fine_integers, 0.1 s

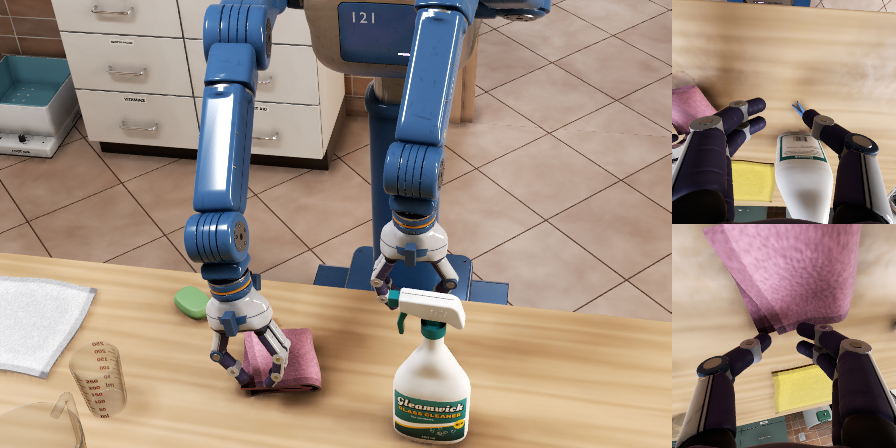R 737 -108 45, 19 19 -96, -4 98 18, 27, tips 0 -23 146, 12 22 146, -12 22 146. L 624 110 126, 0 0 -100, 0 100 0, 40, tips 0 30 145, 12 -28 147, -12 -28 147. Camera 1586 227 1113, -73 -17 -66, -19 98 -5
73675,-10752,4529,-288,29336,2761,2747,0,-2281,14551,1151,2183,14645,-1152,2169,14640,62418,10997,12572,62,31415,51,4039,0,2951,14535,1151,-2789,14657,-1152,-2807,14650

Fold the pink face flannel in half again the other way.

73540,-10874,3938,-280,29348,2760,2771,0,-2283,14489,1151,2220,14655,-1151,2206,14650,62437,10997,12560,61,31417,52,4013,0,2927,14530,1151,-2765,14654,-1151,-2809,14727
